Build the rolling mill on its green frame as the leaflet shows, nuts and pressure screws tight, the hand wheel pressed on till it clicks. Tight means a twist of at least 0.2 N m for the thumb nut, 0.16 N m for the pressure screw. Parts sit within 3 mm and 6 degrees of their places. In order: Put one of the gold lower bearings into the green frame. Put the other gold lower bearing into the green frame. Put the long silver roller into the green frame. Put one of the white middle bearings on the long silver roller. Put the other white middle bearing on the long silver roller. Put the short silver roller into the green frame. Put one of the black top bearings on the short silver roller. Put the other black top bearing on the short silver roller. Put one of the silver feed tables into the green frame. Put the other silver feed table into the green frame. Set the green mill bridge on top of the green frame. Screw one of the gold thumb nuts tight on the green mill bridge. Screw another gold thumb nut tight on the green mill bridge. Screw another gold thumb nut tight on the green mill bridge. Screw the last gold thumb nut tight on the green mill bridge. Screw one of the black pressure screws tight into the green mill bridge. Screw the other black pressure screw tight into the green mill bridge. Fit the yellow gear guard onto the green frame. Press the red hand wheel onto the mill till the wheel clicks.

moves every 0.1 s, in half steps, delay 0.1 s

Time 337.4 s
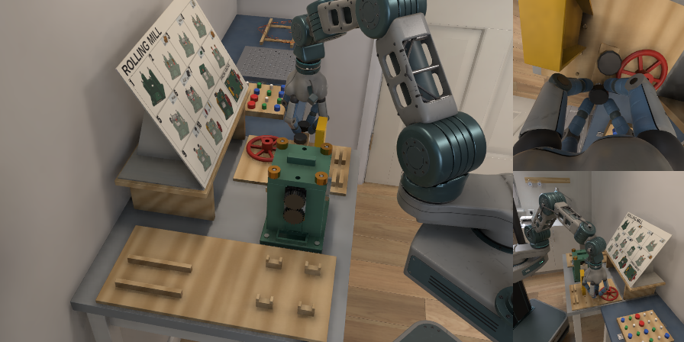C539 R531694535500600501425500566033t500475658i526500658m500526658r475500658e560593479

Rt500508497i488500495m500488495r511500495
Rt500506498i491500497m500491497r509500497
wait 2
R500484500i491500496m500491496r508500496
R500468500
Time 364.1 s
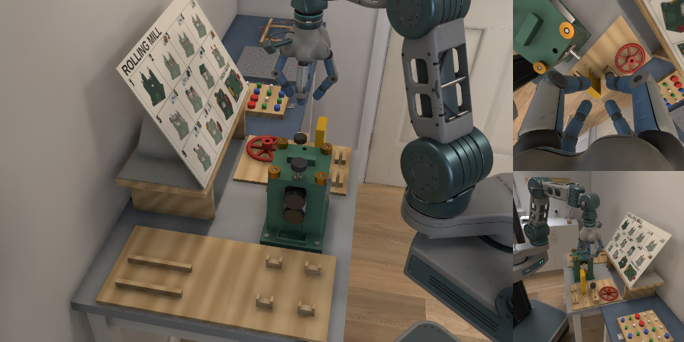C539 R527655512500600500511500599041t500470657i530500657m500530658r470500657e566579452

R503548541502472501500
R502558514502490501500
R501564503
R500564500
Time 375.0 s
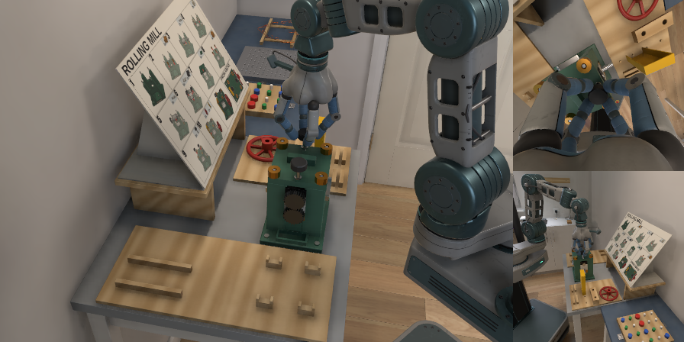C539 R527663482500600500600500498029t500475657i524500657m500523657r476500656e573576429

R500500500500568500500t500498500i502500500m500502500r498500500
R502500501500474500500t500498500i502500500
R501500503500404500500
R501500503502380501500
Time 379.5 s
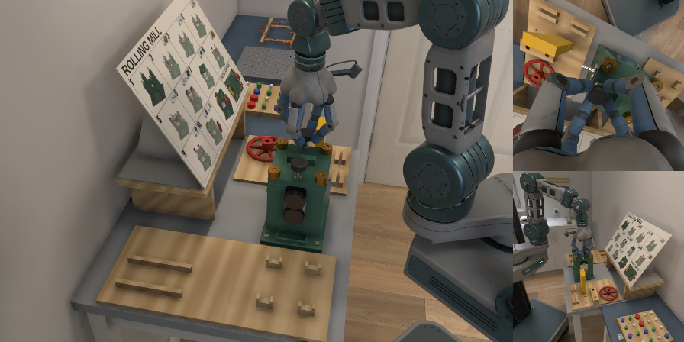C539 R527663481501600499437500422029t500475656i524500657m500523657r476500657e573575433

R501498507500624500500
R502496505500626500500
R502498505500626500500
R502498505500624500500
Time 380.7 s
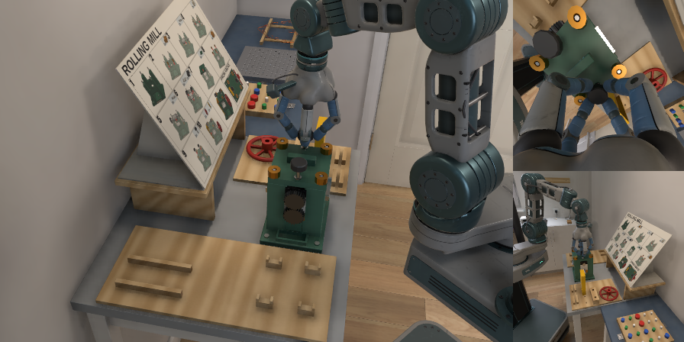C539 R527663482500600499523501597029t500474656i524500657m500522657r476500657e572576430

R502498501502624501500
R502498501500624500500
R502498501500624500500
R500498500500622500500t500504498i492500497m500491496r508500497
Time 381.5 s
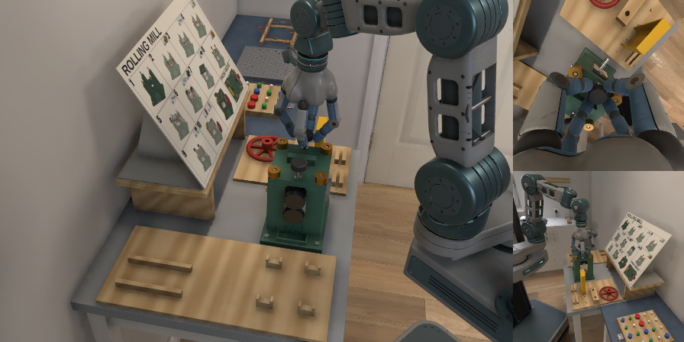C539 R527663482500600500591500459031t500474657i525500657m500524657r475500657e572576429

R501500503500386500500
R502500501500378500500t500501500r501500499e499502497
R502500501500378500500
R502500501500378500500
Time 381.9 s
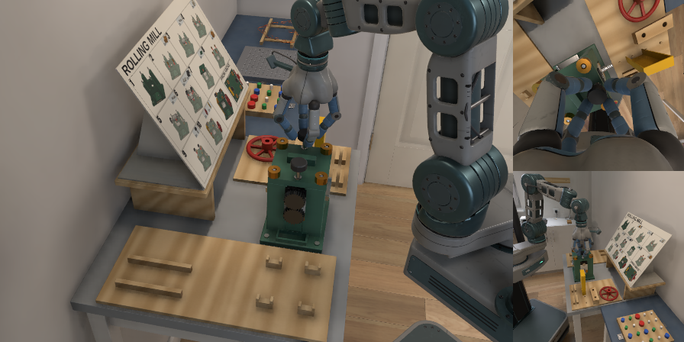C539 R527663482499600500597500523033t500473657i526500657m500525657r473500658e572576429

R500500504500376500500t500502500
R499500502500376500500
R500500500500378500500t500503499
R499500502500378500500
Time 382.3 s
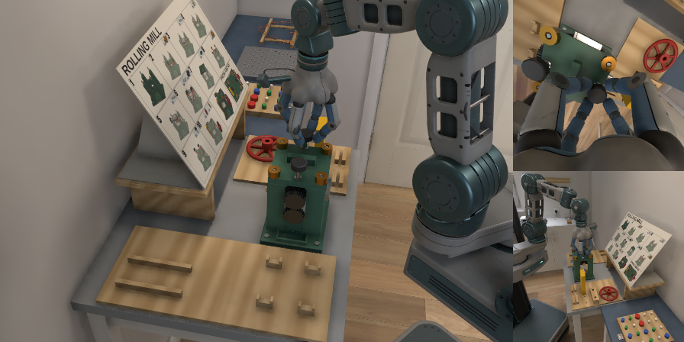C539 R527663482499600500542500591033t500472657i526500657m500524657r474500657e573576430

R499500502500378500500
R499500502500378500500
R499500502500378500500t500503499e497502503
R501500503500378500500
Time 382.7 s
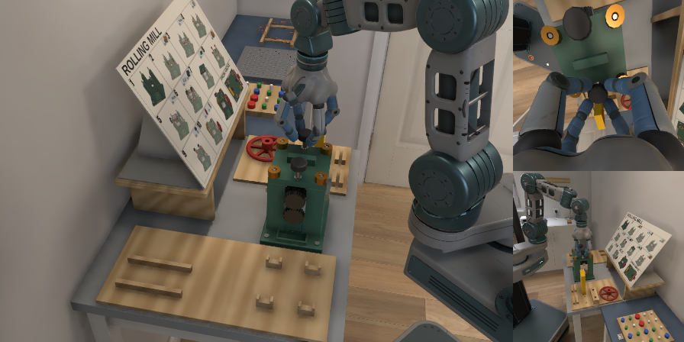C539 R527663482499600500456500590032t500473657i526500657m500524657r474500657e573575431

R500498500500378500500
R499500502500378500500t500503499
R499500502500378500500i499500499
R498500499500378500500i498500499
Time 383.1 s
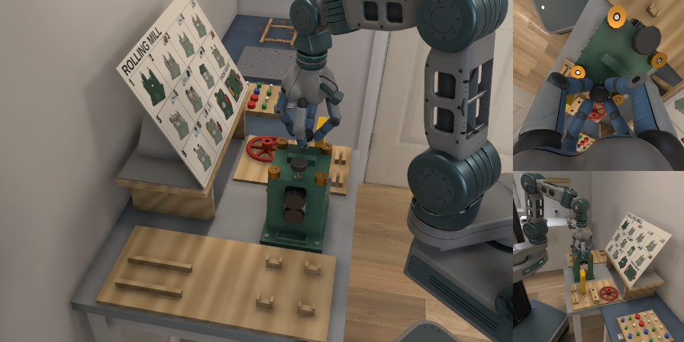C539 R527663482500600499402500521031t500474657i528500657m500525657r474500657e573575432

R499500497501378498500t500502499i497500499
R501500498501378498500m500499499e499500497
R501500498500378500500t500501499i497500499
R501500498500378500500
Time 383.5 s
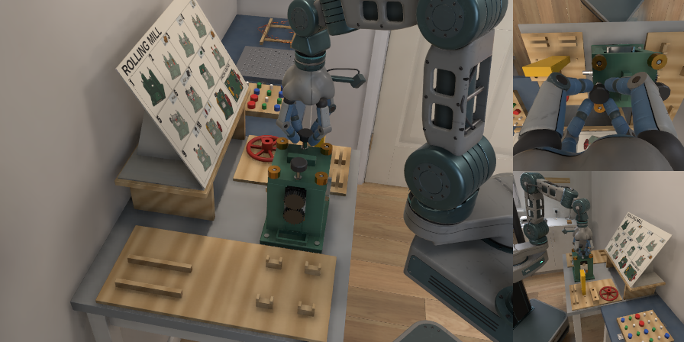C539 R527663482501600499422500437031t500475656i527500657m500526657r474500657e573575433

R502500501500378500500
R500500500500378500500t500497501i501500501m500501500r503500501
R501498498500378500500i502500501e506498501
R503500499500386500500t500497502r504500501
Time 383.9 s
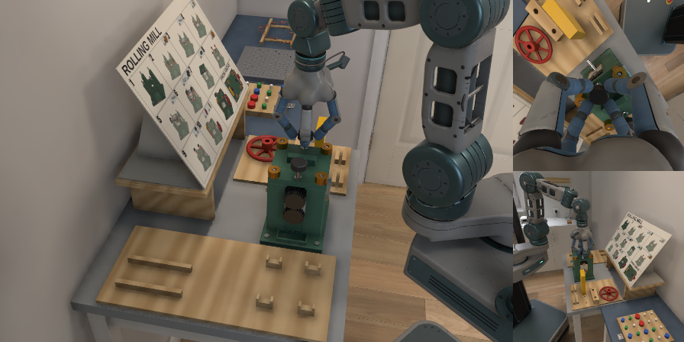C539 R527663482501600500500500400033t500475656i526500657m500526657r474500657e574574433

R503500499500426500500t500500501i498500499m500497499r502500498
Rt500504498i493500497m500493497r507500496
Rt500507497i488500496m500489496r512500494
Rt500506497i489500496m500489495
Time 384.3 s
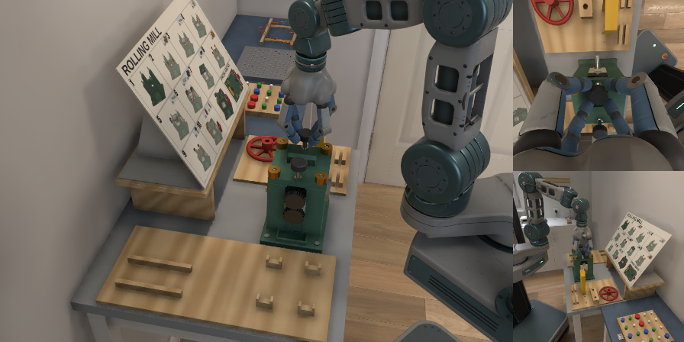C539 R527663482501600501553500415033t500473657i525500656m500525657r475500657e575574434

Rt500503499i492500497m500492497r510500496
R499498502500526500500t500501500i495500498m500494498r508500497
R499498502500574500500
R499498502500610500500t500502499i494500497m500493497r509500496
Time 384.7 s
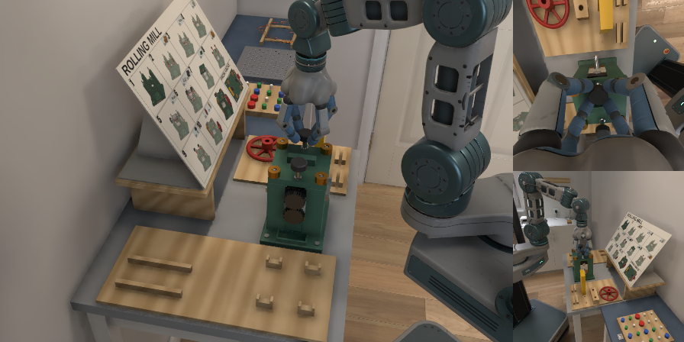C539 R527663482501600501540500408030t500475656i524500656m500524656r475500657e575574434

R499500502500622500500t500503499i492500497m500492497r510500496
R499500502500622500500t500504498i491500496m500490496r511500495
R499498502500622500500i490500496r512500495e491504491
R498498504500622500500
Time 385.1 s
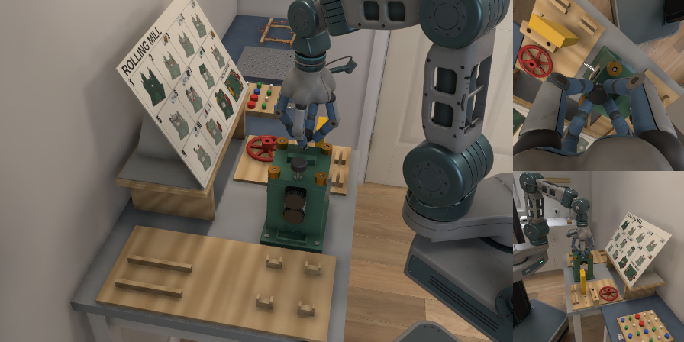C539 R527663482501600499455500411030t500475656i524500656m500524656r476500657e574574433

R500498504502622501500
R500500504500622500500
R500498504500624500500r511500495
R500498504500624500500
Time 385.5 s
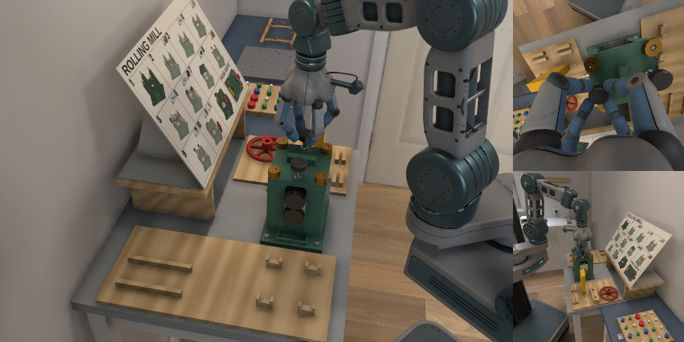C539 R527663482500600499402500479030t500475656i524500656m500524656r476500657e573575432

R500498504500622500500
R502498505500622500500
R502498505500622500500
R502498505500624500500
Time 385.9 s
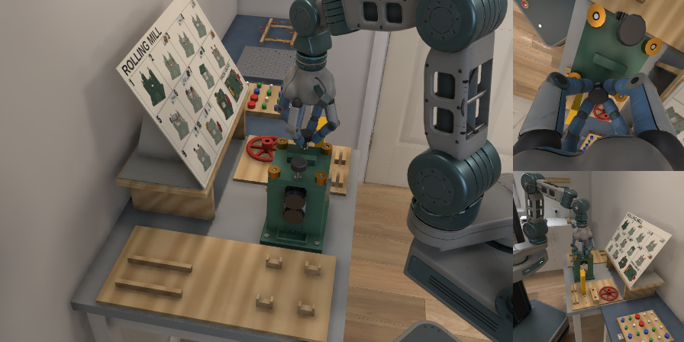C539 R527663482500600499423501563030t500475656i524500656m500524656r476500657e573575432

R502498505500624500500
R502498505501622498500
R503498503501622498500
R503498503502624501500e499506488
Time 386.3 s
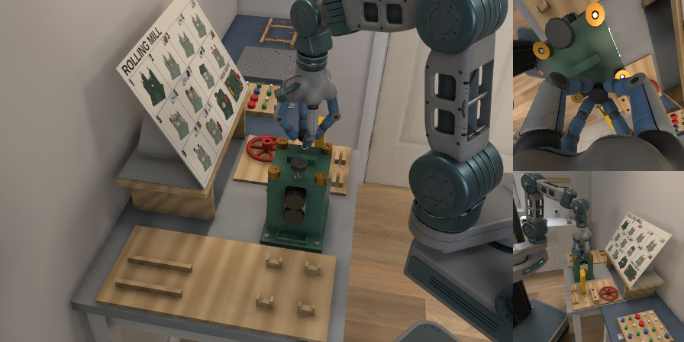C539 R527663482500600499501501600030t500475656i524500656m500523656r476500657e573575431

R503498503502624501500
R504498502502622501500
R503500503500622500500
R504498502500622500500
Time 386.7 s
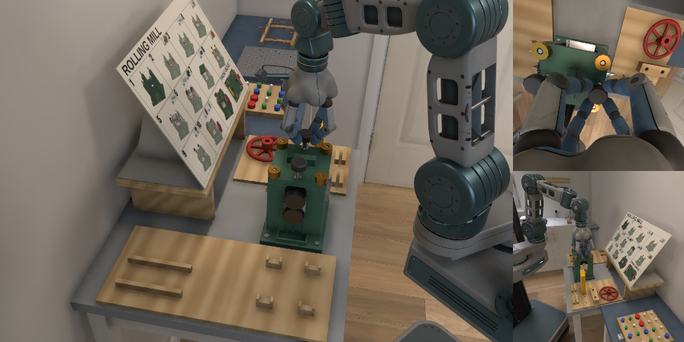C539 R527663482499600500579500561030t500475656i524500656m500523656r476500657e573576429

R502498501500624500500
R502498501500624500500t500502499i495500498m500495498r506500498
R502498501500622500500t500499500i501500500m500499500r501500500
R501500503500568500500m500501500r499500500
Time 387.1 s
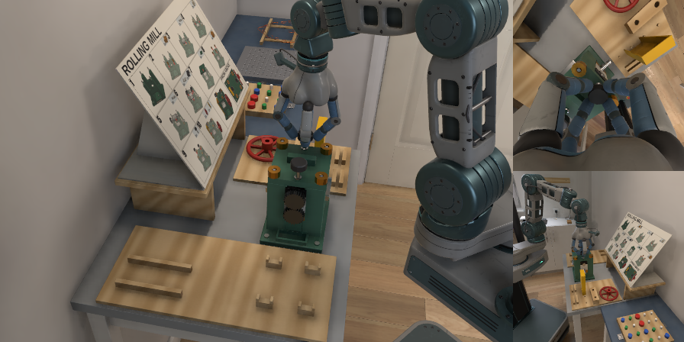C539 R527663482500600501597500476030t500474656i524500656m500524657r475500657e572576429

R501500503500474500500
R501500503500404500500
R502500501500380500500
R502500501500378500500r502500499e499504497
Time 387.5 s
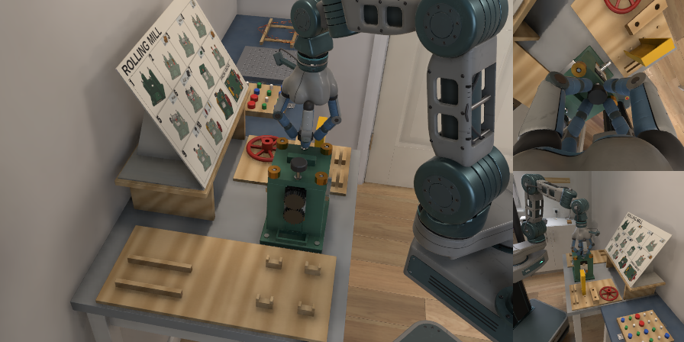C539 R527663482500600501600500501032t500473656i525500656m500525657r473500658e572576429

R501500503500378500500r503500499
R500500500500378500500
R499500502500378500500r503500499
R501500503500378500500
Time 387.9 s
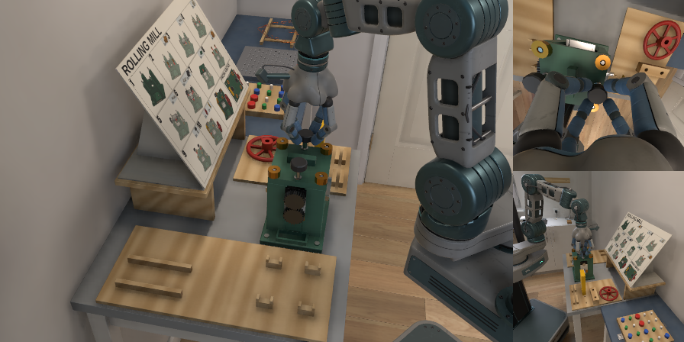C539 R527663482499600500562501578033t500473656i525500656m500525657r474500657e572576429

R500500500500378500500t500502500
R499500502500378500500t500502499
R499500502500378500500r502500499
R499500502500378500500t500502499
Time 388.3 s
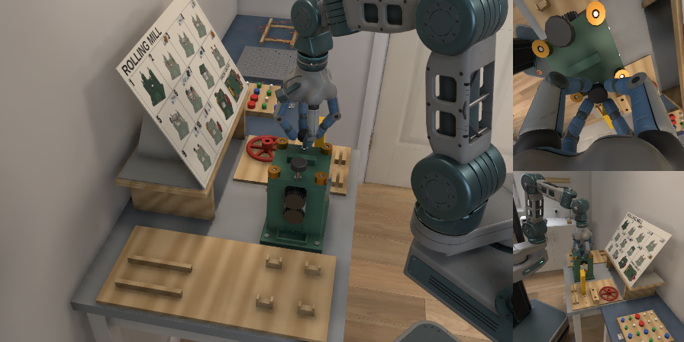C539 R527663482499600500478500597033t500473656i526500657m500525657r475500657e573576430

R499500502500378500500
R500500500500378500500t500497502i502500501m500497501r499500501
R500500500500378500500e497502501
R500500500500406500500t500497501m500500501
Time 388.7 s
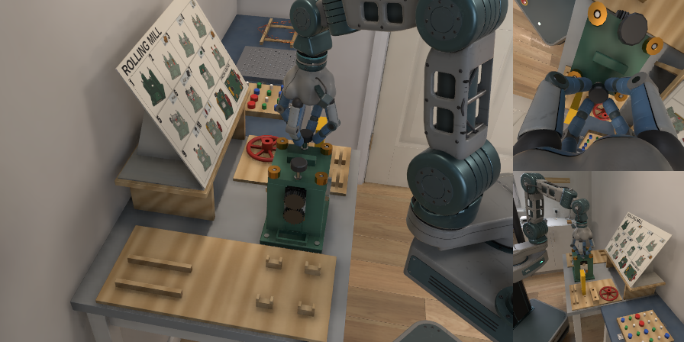C539 R527663482499600499410500543033t500472657i528500657m500524657r475500657e573575432

R499500497500452500500t500502499i495500498m500497498r504500498
R500500500t500506498i490500496m500492496r509500496
Rt500508497i487500495m500489494r512500495
hold
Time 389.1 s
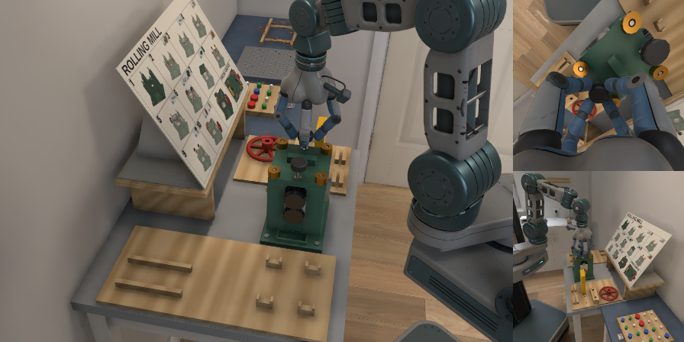C539 R527663482500600499401500512031t500473657i527500657m500523657r477500656e573575432

R502498501501510498500t500506497i487500494m500488494r511500495
R502498501501550498500t500511495i479500490m500481490r518500491
R502498501500594500500t500514493i473500486m500475486r524500487
R502498501500618500500t500515493i472500485m500474485r526500485
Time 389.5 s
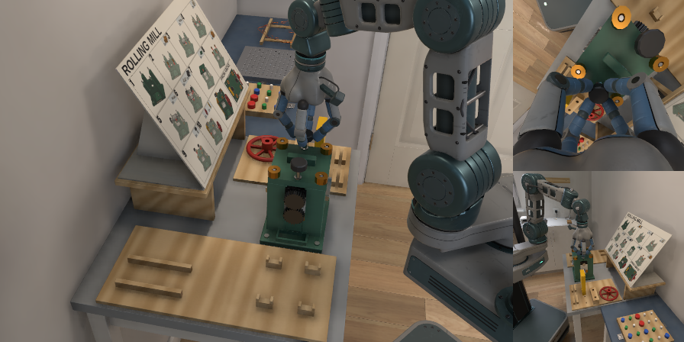C539 R527664482500600499407501536028t500475656i525500657m500522656r478500656e572576432

R502498501500622500500
R502496501500622500500
R502496501500622500500
R500498500502622501500
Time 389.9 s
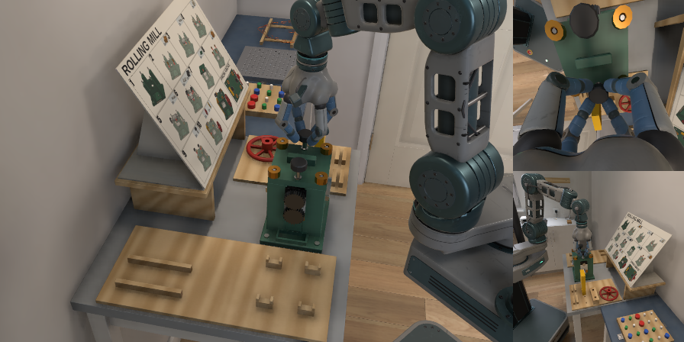C539 R527664482500600499469501595028t500475655i525500656m500521656r479500656e572576431

R500498500502622501500
R500496500500622500500
R499496502500622500500
R499498502502622501500
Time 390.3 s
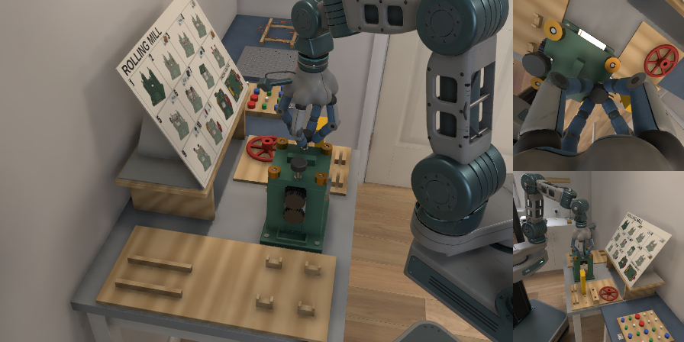C539 R528664482500600500555500584028t500475655i525500656m500521656r479500656e573576430

R499498502502622501500
R499498502500624500500
R498498504500624500500
R498498504502626501500
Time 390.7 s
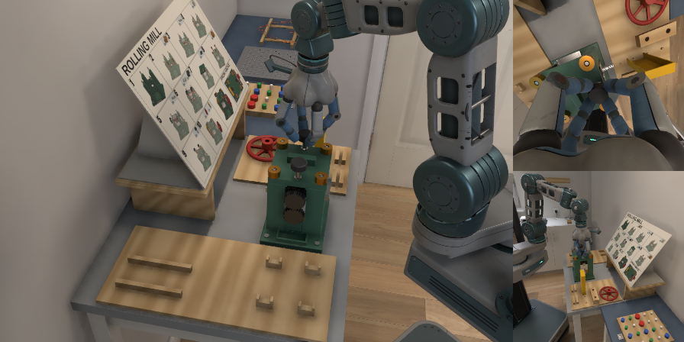C539 R528664481500600500599500511027t500474656i525500656m500521656r479500656e573576429

R498498504502618501500e496508494
R498498505502578501500m500476487
hold
R499500506500510500500
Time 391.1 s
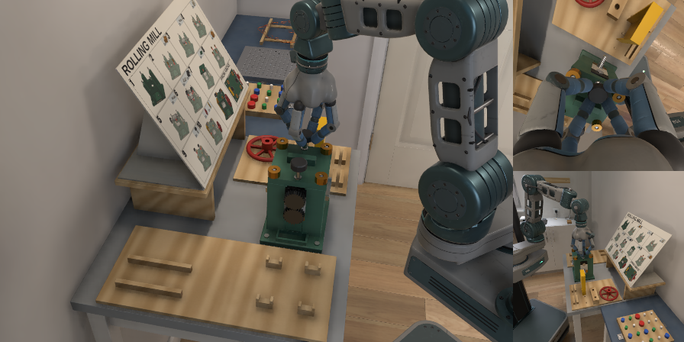C539 R527663481500600501586500449028t500474656i524500656m500521656r478500656e572577428

hold
hold
Rt500508497i486500494m500488494r514500493
Rt500501500i501500500m500500499r501500500
Rt500498500i502500500m500502500r499500500
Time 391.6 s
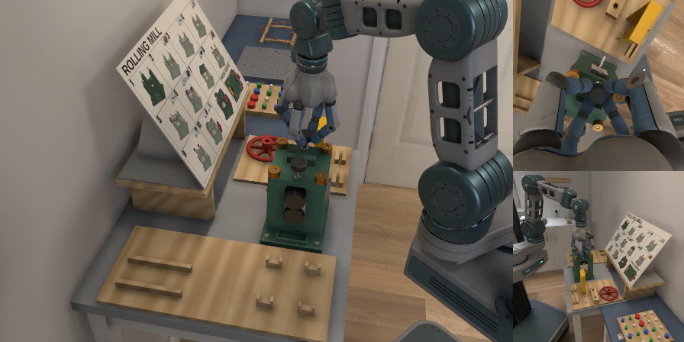C539 R527663481500600500586500448028t500474656i524500656m500521656r478500656e572577429

Rt500499500
Rr501500499
R499500502
Rt500502500
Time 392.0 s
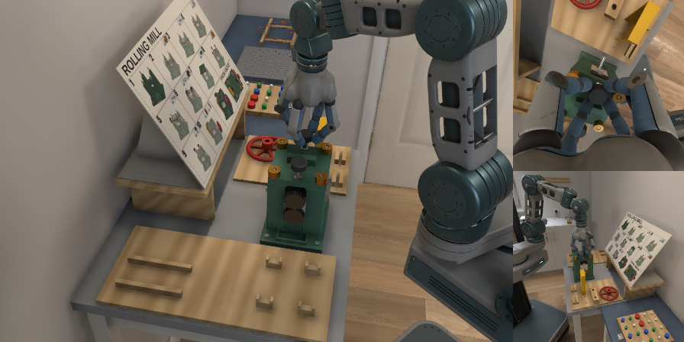C539 R527663482500600501584500446032t500472656i526500656m500524656r474500657e572577429

R499498502m500498499r503500499
R499488502m500497499
R502474501r504500498
R502466501m500496499
R502468501i501500500m500500499r500500499
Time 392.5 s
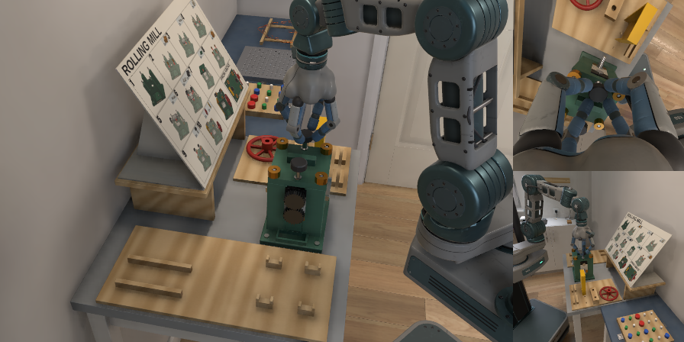C539 R527661482500600501584500446030t500474656i526500656m500523656r476500656e573577428

R500480500t500498501i502500501m500505501r495500501
Rt500497501i502500501m500507502r494500502
Ri502500501
Rm500504501r497500501
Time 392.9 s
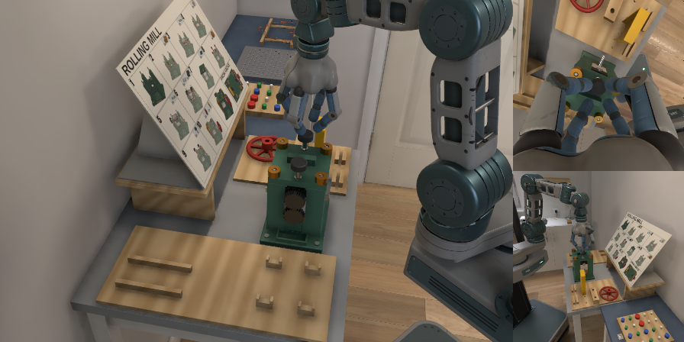C539 R527656482500600501584500447034t500473657i528500657m500526656r474500656e573576428

hold
Rt500499500i501500500
hold
R500502500
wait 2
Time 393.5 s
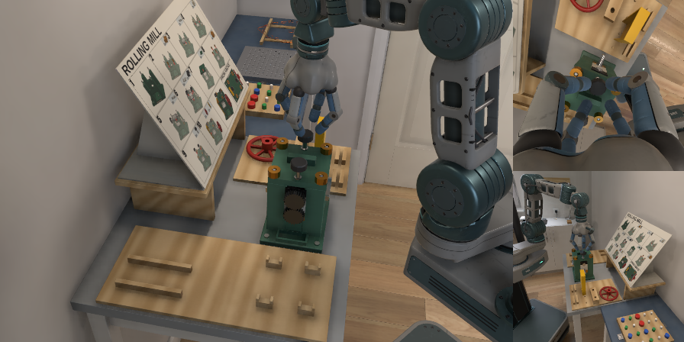C539 R527656482500600501585500447040t500471657i529500657m500529657r471500657e573576428

hold
Rt500497501i505500502m500503501r495500502
Rt500481505i520500505m500519505r478500506
Rt500459506i564500499m500541506r446500503
Rt500447500i575500489m500554500r421500486
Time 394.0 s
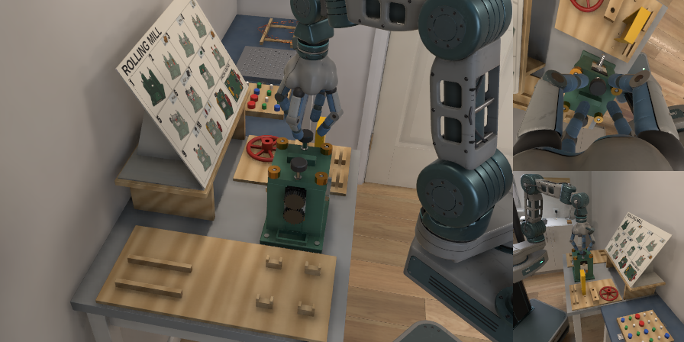C539 R527657482500600501585500447063t500458661i542500661m500540661r458500662e573576428

Rt500460496i564500481m500546495
Rt500476494i535500483
Ri517500488r485500491
Ri511500492r487500490
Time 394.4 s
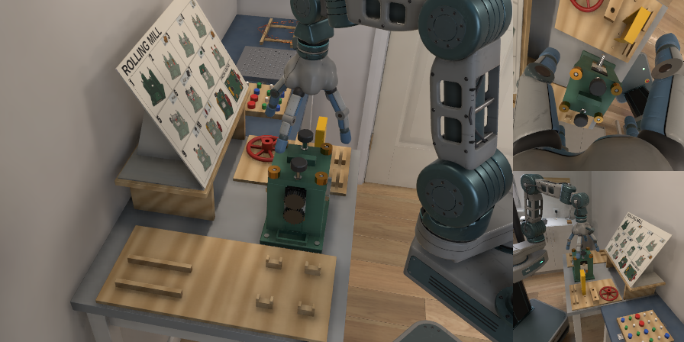C539 R527657482500600501585500447160t500409658i614500646m500591659r388500648e573576428

Rr490500491
R504502506501490503500t500512500i505500496m500489500r493500494
R510506518503474508500
R516510532505450513500t500511499m500490499
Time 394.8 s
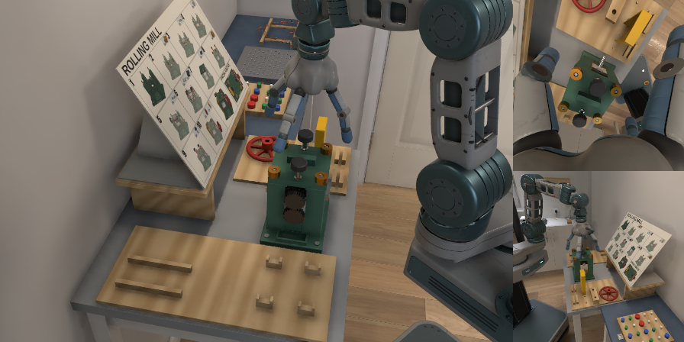C539 R528657482499600501587502451154t500414658i623500639m500587658r376500638e573576428

R522512543511428520500t500511499i501500499m500490499
R524514548516414523500t500512500m500490499
R525514546520408524500t500513500m500488500
R523516546525406522500t500513500m500488500
